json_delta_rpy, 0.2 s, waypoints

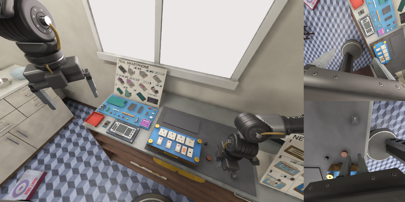R 338 -310 897, 0 0 -100, -100 10 0, 20. L 380 259 1267, 0 0 -100, 48 -88 0, 110. Base. Camera 130 4 1535, 69 4 -72, 6 -100 0

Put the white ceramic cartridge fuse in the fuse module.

{"right": {"position": {"x": -27.3, "y": -61.8, "z": -10.1}, "rotation": {"roll": 0.0, "pitch": 0.0, "yaw": 5.5}}, "left": {"position": {"x": -0.3, "y": 0.4, "z": 0.1}}}
